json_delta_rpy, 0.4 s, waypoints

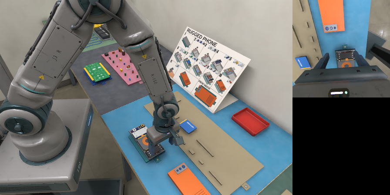R 455 27 881, 0 -1 -100, -87 -50 0, 80. Base. Camera 380 -394 1523, 3 74 -68, 100 -4 0

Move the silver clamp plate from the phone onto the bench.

{"arm": {"position": {"x": -69.7, "y": 90.8, "z": -7.9}, "rotation": {"roll": 0.1, "pitch": 0.2, "yaw": 0.0}}}
